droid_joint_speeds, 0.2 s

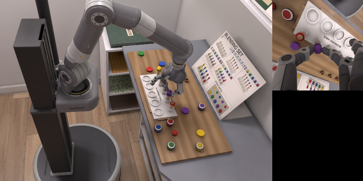R joints 40 17 37 112 -28 66 -142, 525 -54 121, -2 3 -100, -59 81 4, 19, tips 0 -22 175, 30 95 176, 0 21 177, -30 105 172. Torso joints 694. Base. Camera 179 -943 1098, 13 67 -73, 99 -12 7

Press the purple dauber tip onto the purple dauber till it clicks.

[-0.02, 0.05, -0.02, 0.03, -0.01, -0.08, 0.06, 0.98, 0.000, 0.070, -0.048, 0.000, -0.001, 0.001, 0.000, -0.101, -0.081, 0.000, 0.000, 0.000, 0.000, 0.000, 0.000, 0.00]
